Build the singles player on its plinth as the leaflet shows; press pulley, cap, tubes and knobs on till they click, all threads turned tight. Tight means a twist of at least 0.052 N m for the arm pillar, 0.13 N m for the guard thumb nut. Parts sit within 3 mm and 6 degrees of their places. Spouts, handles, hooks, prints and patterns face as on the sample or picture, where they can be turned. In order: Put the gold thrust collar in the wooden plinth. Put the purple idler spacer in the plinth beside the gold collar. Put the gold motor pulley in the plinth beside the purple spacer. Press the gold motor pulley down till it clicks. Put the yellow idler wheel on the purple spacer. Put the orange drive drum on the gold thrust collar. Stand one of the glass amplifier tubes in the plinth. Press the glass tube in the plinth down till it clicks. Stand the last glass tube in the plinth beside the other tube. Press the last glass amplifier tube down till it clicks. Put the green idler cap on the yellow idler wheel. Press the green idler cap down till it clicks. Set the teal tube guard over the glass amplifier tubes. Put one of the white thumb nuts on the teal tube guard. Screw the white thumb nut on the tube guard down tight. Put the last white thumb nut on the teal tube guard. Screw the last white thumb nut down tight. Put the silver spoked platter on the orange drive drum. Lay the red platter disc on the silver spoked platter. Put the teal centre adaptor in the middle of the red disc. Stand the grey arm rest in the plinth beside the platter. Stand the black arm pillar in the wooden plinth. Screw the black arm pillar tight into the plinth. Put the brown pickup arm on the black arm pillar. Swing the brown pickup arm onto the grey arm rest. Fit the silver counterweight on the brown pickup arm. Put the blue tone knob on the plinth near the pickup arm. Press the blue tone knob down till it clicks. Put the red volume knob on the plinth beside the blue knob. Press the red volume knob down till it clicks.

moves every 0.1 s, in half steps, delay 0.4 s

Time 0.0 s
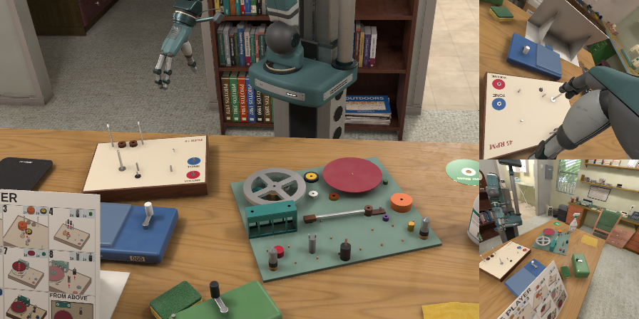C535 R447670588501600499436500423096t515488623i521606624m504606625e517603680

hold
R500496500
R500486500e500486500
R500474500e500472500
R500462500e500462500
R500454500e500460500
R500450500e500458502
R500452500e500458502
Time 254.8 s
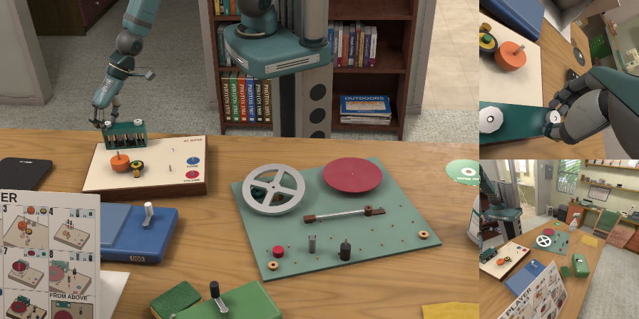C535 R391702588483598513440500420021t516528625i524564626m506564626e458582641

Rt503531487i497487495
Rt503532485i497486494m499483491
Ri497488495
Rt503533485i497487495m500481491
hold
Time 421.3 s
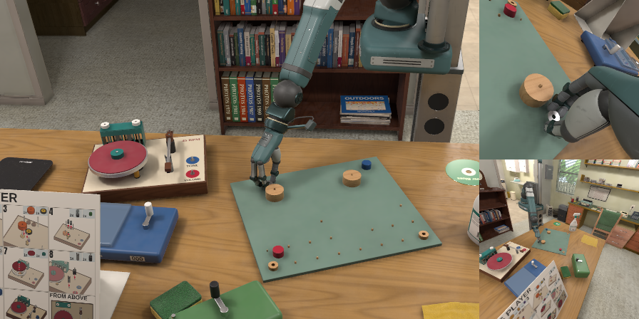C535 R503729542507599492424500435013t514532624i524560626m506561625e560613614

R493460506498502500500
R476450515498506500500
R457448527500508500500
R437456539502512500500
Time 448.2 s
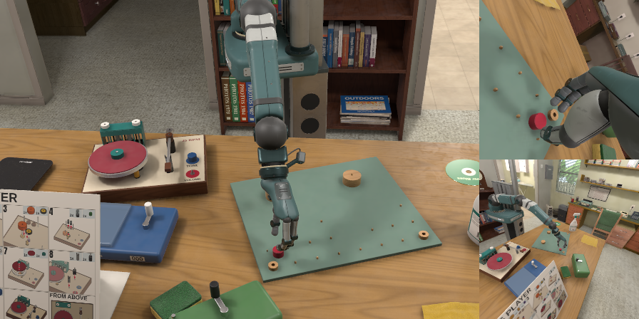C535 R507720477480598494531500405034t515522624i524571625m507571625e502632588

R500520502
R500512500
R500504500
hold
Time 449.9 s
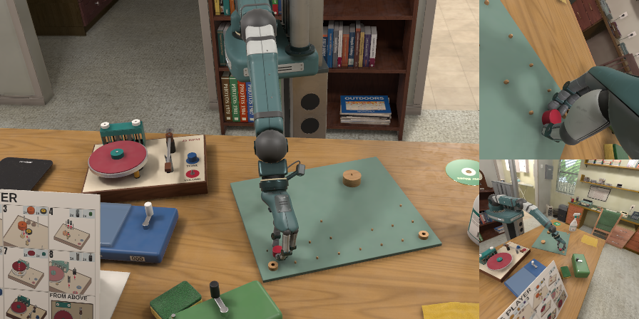C535 R507728477480598494531500405021t515527625i524562626m507565626e502638587

hold
hold
R497478505
R494456509
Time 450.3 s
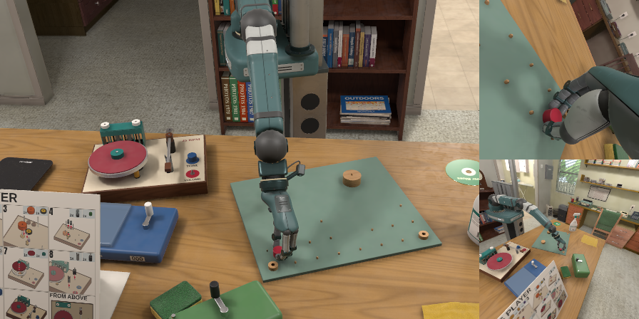C535 R507729477480598494531500405019t516530624i524563625m507565625e502638587

R481446526500502500500
R465452548500506500500
R448464568500508500500
R439478580502510500500t500509498
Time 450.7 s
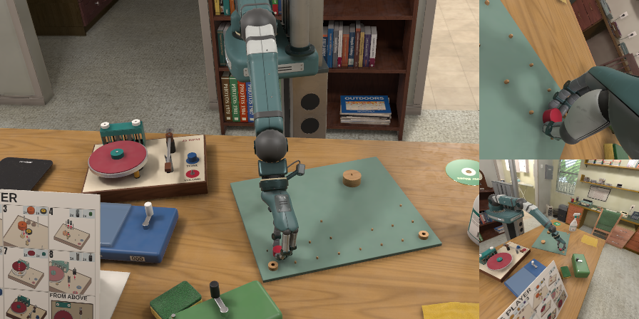C535 R506727477480598494531500405019t516530624i524563625m506564625e502637587

R433484585502512500500t500510498i499496499
R434484587502512500500t500511497i499495499m500494498
R434484587500512500500
R432486585500512500500
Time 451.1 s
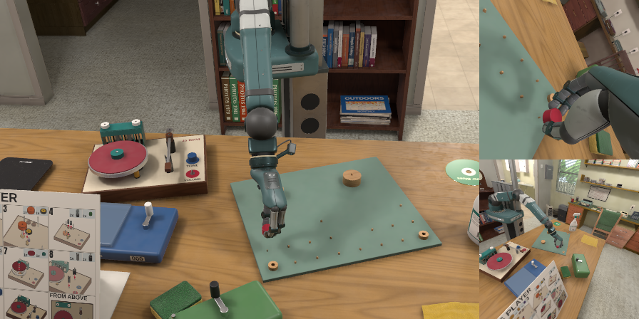C535 R498717489479598494526499404019t515530624i524563625m506564625e497614594

R432486585502512500500
R432484585502514500500
R430484586502514500500
R430486588502516500500
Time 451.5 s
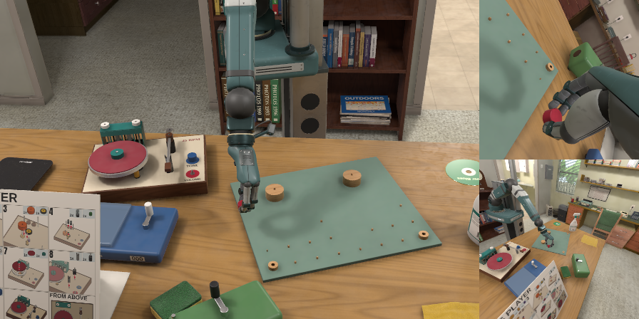C535 R486714505479598495519499402019t515530624i524563625m506564626e493602600

R430486586502516500500
R432486585502516500500
R436496578502516500500
R442510569500514500500
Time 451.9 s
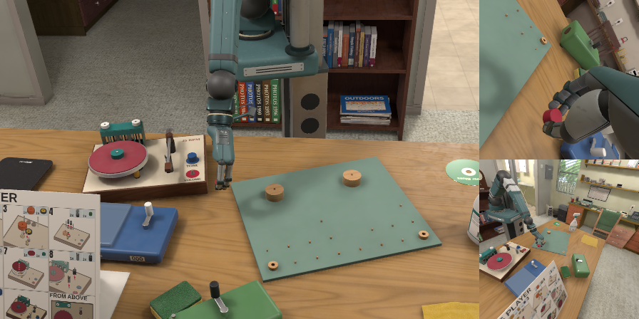C535 R471710524479598498508499400019t515530624i524563625m506564626e487591609

R462526544500510500500
R481534518t500507498i499497499m500495498
R493524506
R496510501
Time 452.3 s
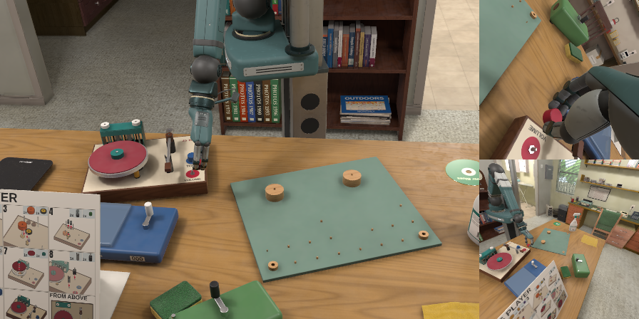C535 R458708542479598501496500400019t515530624i524563625m506564626e482584618

R498500500500500500500t500508498
hold
hold
R500500502
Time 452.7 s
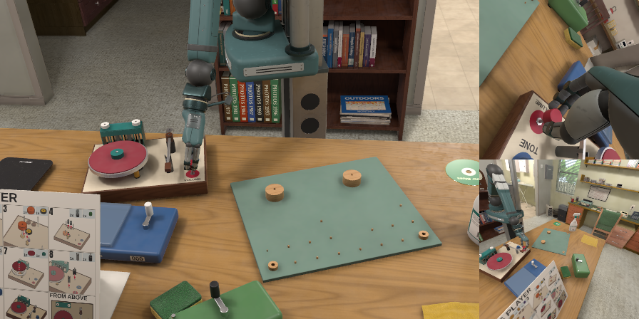C535 R453714548479598502491500400019t515529624i524563625m506564625e479586618

hold
R502500502
hold
R500506500
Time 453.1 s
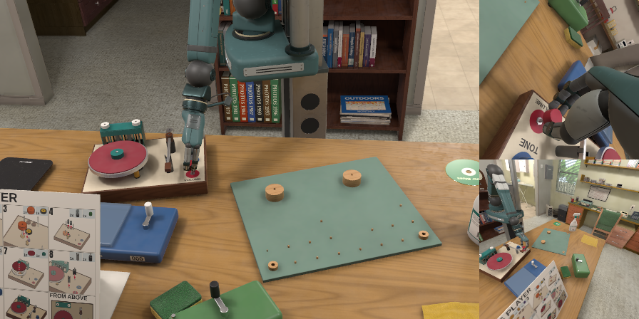C535 R453714548479598502491500400019t515529624i523563625m506564625e478586617

R500514500
R500520500
R500520500
R500512500
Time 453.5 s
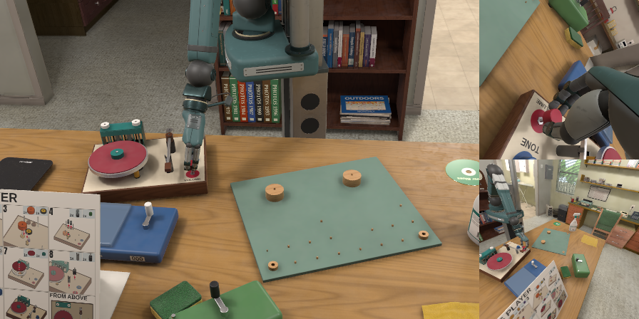C535 R453714548479598502491500400019t515529624i523563625m506564625e479586618

hold
hold
hold
Rt500504499i500499499m500498499
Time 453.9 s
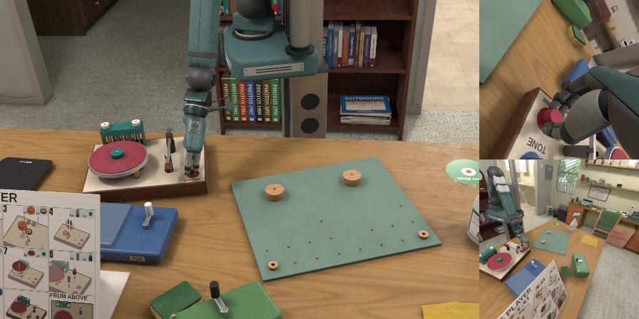C535 R453718548479598502491500400019t515529624i523562625m506564625e478588615

Rt501500500i500499500m500499500
Rt500498500i500502500m500502500
Rt500496500i500504500m500504500
Rt500497500
Ri500503500
